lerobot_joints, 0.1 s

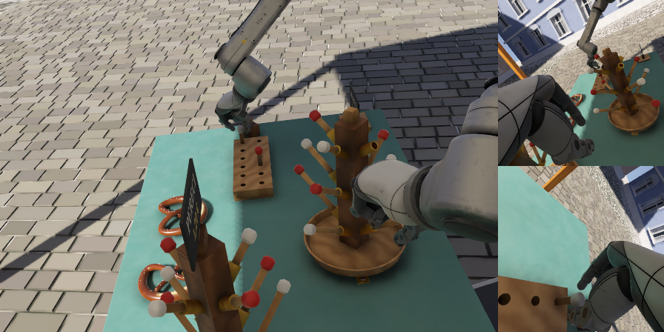R joints 78 65 -115 69 -118 56 -100, 624 -582 80, -26 -26 -93, 71 -70 0, 17, tips 15 27 134, 17 74 135, 7 47 80, -11 43 71. L joints 64 76 -58 111 129 -50 -37, 579 206 322, -8 -28 -96, -27 93 -25, 12, tips 15 -31 134, 16 -71 136, 7 -47 80, -11 -44 71. Torso joints 724. Base. Camera 835 669 772, -15 -83 -54, -96 25 -13
{"right_j1.pos": 77.8, "right_j2.pos": 65.0, "right_j3.pos": -115.3, "right_j4.pos": 69.1, "right_j5.pos": -117.7, "right_j6.pos": 55.7, "right_j7.pos": -100.1, "right_grip.pos": 17, "right_thumb_x.pos": 14.7, "right_thumb_y.pos": 27.0, "right_thumb_z.pos": 134.3, "right_index_x.pos": 16.6, "right_index_y.pos": 74.4, "right_index_z.pos": 135.3, "right_middle_x.pos": 6.7, "right_middle_y.pos": 46.7, "right_middle_z.pos": 79.8, "right_ring_x.pos": -10.9, "right_ring_y.pos": 43.0, "right_ring_z.pos": 70.9, "left_j1.pos": 64.5, "left_j2.pos": 76.5, "left_j3.pos": -57.9, "left_j4.pos": 111.1, "left_j5.pos": 128.6, "left_j6.pos": -49.5, "left_j7.pos": -36.8, "left_grip.pos": 11, "left_thumb_x.pos": 15.3, "left_thumb_y.pos": -30.8, "left_thumb_z.pos": 134.2, "left_index_x.pos": 16.3, "left_index_y.pos": -70.7, "left_index_z.pos": 135.8, "left_middle_x.pos": 7.2, "left_middle_y.pos": -46.9, "left_middle_z.pos": 79.7, "left_ring_x.pos": -10.9, "left_ring_y.pos": -43.8, "left_ring_z.pos": 70.9, "t1.pos": 724.2, "forward.pos": 0.0, "left.pos": 0.0, "turn_left.pos": 0.0}

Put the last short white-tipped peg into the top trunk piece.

{"right_j1.pos": 77.8, "right_j2.pos": 65.0, "right_j3.pos": -115.3, "right_j4.pos": 69.1, "right_j5.pos": -117.7, "right_j6.pos": 55.7, "right_j7.pos": -100.1, "right_grip.pos": 12, "right_thumb_x.pos": 15.7, "right_thumb_y.pos": 31.5, "right_thumb_z.pos": 134.3, "right_index_x.pos": 16.6, "right_index_y.pos": 70.9, "right_index_z.pos": 135.3, "right_middle_x.pos": 6.5, "right_middle_y.pos": 47.2, "right_middle_z.pos": 79.4, "right_ring_x.pos": -10.9, "right_ring_y.pos": 43.2, "right_ring_z.pos": 70.5, "left_j1.pos": 64.4, "left_j2.pos": 76.5, "left_j3.pos": -57.9, "left_j4.pos": 111.0, "left_j5.pos": 128.7, "left_j6.pos": -49.5, "left_j7.pos": -36.9, "left_grip.pos": 12, "left_thumb_x.pos": 15.1, "left_thumb_y.pos": -31.1, "left_thumb_z.pos": 134.2, "left_index_x.pos": 16.2, "left_index_y.pos": -70.4, "left_index_z.pos": 135.8, "left_middle_x.pos": 7.1, "left_middle_y.pos": -47.0, "left_middle_z.pos": 79.9, "left_ring_x.pos": -10.9, "left_ring_y.pos": -43.6, "left_ring_z.pos": 70.7, "t1.pos": 724.1, "forward.pos": 0.0, "left.pos": 0.1, "turn_left.pos": 0.0}
